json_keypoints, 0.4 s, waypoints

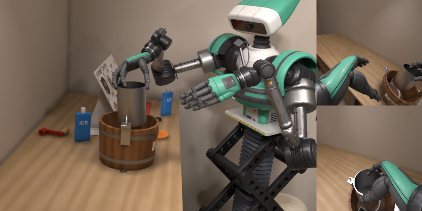R 593 14 281, 21 58 -78, 95 -31 3, 77, tips 14 -3 124, 20 74 125, 4 104 125, -13 100 122, -27 88 110. L 490 251 303, 36 -68 -63, -90 -42 -6, 96, tips 15 12 123, 21 -106 124, 4 -106 125, -13 -107 122, -28 -104 102. Base. Camera 1179 1309 645, -45 -84 -29, -89 45 8
{"right": {"points": [567.4, -56.2, 374.6, 547.0, 28.7, 279.1, 639.2, -1.3, 282.0], "thumb": [13.7, -2.5, 123.9], "index": [20.2, 74.3, 125.5], "middle": [3.7, 104.5, 125.3], "ring": [-12.6, 100.3, 122.2], "little": [-27.3, 87.5, 109.6]}, "left": {"points": [445.9, 333.2, 378.5, 437.0, 226.7, 298.8, 542.0, 275.5, 306.3], "thumb": [15.0, 12.0, 123.1], "index": [21.1, -105.6, 124.2], "middle": [4.0, -106.2, 125.3], "ring": [-12.6, -106.9, 121.5], "little": [-28.1, -104.4, 102.2]}, "base": [0.0, 0.0, 0.000]}

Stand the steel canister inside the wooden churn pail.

{"right": {"points": [566.0, -54.8, 334.2, 553.0, 27.8, 238.9, 630.5, 2.6, 241.4], "thumb": [14.8, 34.3, 121.9], "index": [20.7, 73.3, 125.5], "middle": [4.6, 72.4, 123.3], "ring": [-11.4, 92.9, 123.4], "little": [-27.5, 86.5, 109.6]}, "left": {"points": [445.3, 333.0, 378.5, 436.5, 226.5, 298.9, 541.4, 275.3, 306.4]}, "base": [-0.1, 0.0, 0.000]}
